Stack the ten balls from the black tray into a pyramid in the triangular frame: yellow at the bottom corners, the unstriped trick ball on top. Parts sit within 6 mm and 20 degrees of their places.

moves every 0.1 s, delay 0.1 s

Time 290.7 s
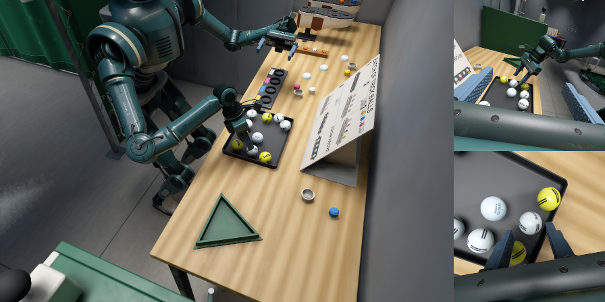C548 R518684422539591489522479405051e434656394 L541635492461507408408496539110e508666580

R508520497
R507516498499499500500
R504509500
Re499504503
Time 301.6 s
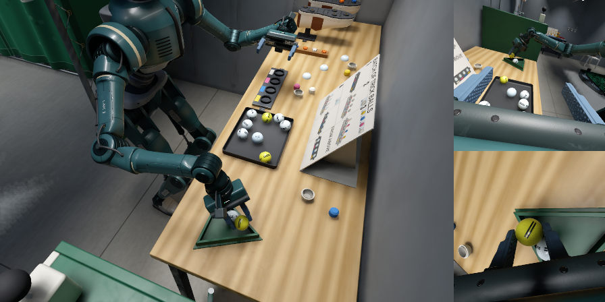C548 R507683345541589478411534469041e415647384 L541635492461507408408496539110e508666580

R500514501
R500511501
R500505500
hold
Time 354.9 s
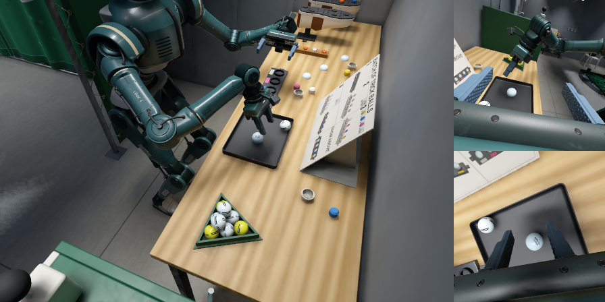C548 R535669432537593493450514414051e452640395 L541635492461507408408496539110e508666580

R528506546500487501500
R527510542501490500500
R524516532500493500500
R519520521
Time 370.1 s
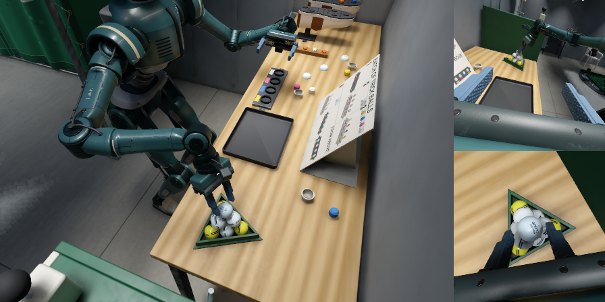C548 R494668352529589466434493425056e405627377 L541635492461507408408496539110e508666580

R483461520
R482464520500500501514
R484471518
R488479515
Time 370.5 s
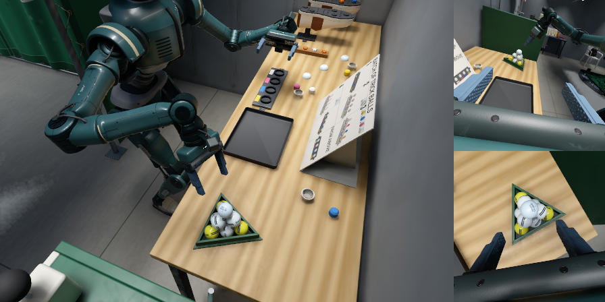C548 R487651360529589466434492425081e399622377 L541635492461507408408496539110e508666580

R493489508
hold
R500500500
hold
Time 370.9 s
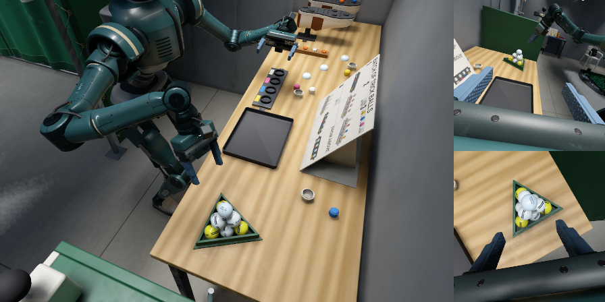C548 R484647363529590466434492425081e397620377 L541635492461507408408496539110e508666580

hold
hold
hold
hold
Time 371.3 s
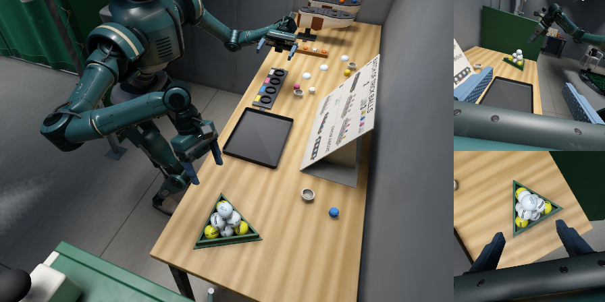C548 R484647363528590466434492425081e397620377 L541635492461507408408496539110e508666580

hold
hold
hold
hold
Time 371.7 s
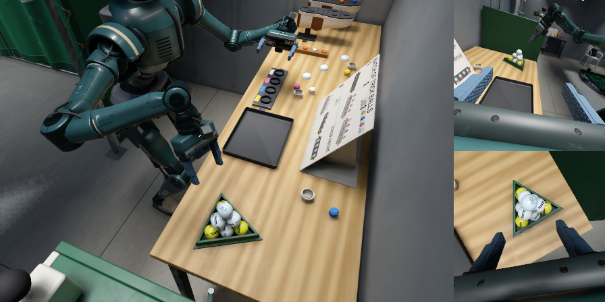C548 R484647363528590466434492425081e397620377 L541635492461507408408496539110e508666580

done
